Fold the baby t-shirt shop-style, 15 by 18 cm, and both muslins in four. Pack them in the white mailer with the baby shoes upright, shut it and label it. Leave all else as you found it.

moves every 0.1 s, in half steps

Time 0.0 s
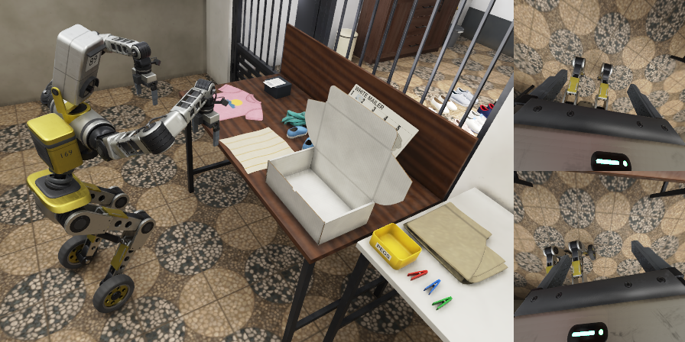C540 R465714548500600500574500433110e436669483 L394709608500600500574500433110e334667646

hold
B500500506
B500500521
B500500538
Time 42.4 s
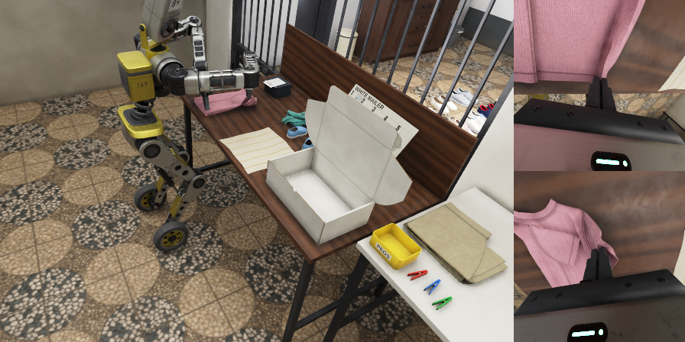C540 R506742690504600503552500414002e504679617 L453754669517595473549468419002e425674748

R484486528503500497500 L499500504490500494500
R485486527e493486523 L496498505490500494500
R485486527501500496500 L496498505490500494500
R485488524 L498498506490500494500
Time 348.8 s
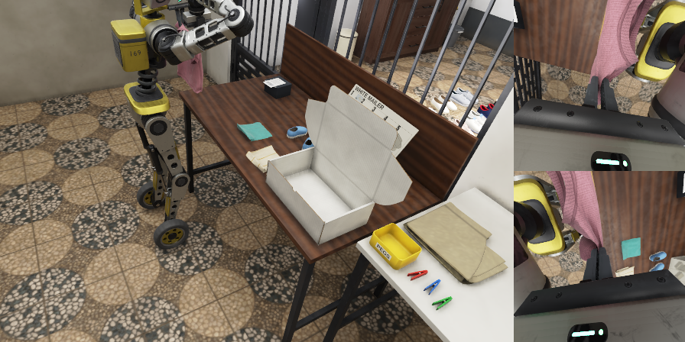C540 R446657652502599513586491550002e491611590 L421657694513599496415509449007e383609762

hold
R500500500 L500502500
R500508500e498508499 L500510500e496506499
R500520500e498520499 L500520500e496518499
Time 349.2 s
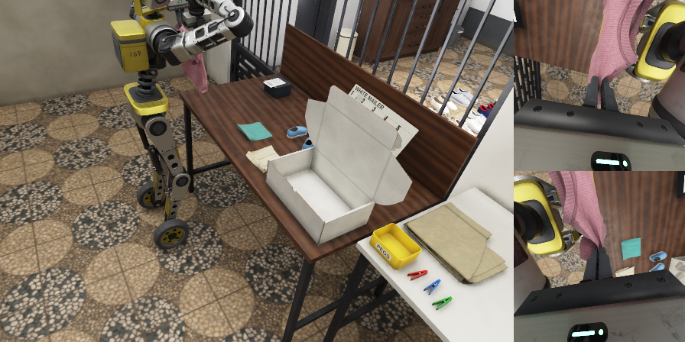C540 R446658652502599513586491550002e491612590 L421658694513599496414509449007e383609761

R500530500e498530499 L500530500e497532500
R500538500e500540497 L500538500e500540500
R500548500e501546498 L500548500e502546501
R500556500e504550501 L500556500e503548503
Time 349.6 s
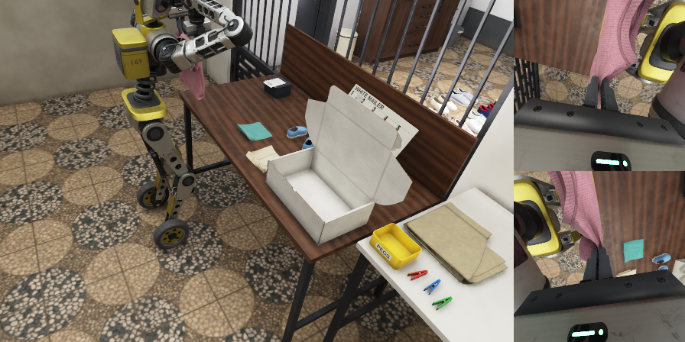C540 R446668652502599513586491550002e491620590 L421668694513599496414509449007e383618761

R500550500e503548500 L500552500e502546501
R500546500e501546498 L500546500e499544502
R500544500e500544497 L500542500e499544502
R500542500e501544498 L500542500e499544502
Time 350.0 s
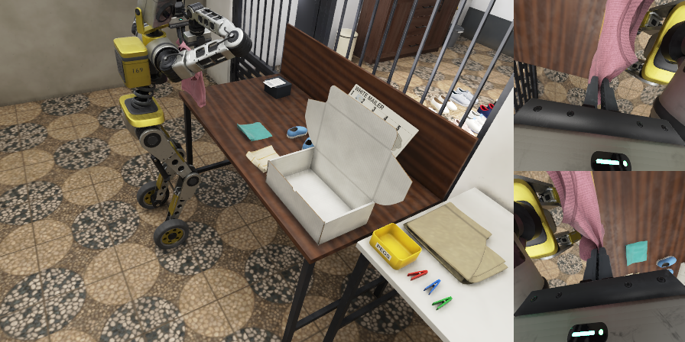C540 R446677652502599513586491550002e492630590 L421677694513599496414509449007e383628762

R500542500e501544498 L500542500e499544502
R500546500e501544498 L500544500e499544502
R500544500e501544498 L500544500e500544500
R500544500e501544498 L500544500e502546501
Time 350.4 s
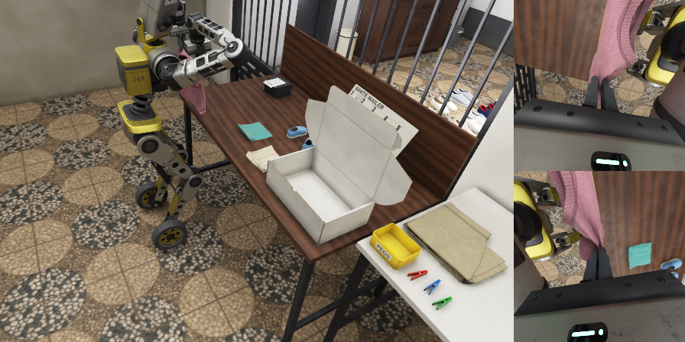C540 R446688652502599513586491550002e492640590 L421688694513599496414509449007e383638762

R500544500e501544498 L500544500e502546501
R500544500e501544498 L500544500e499544502
R500542500e501544498 L500542500e497542500
R500540500e501544498 L500542500e499544502
